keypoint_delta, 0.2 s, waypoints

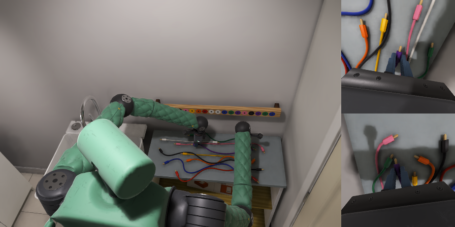R 328 1495 1032, 26 96 1, -2 1 -100, 14. L 4 1489 1090, -17 99 3, 7 -2 100, 14. Camera 1534, -8 73 67, 99 11 0

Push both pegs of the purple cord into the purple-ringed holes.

R503471493494501500500501528 L503467484505500494500500522
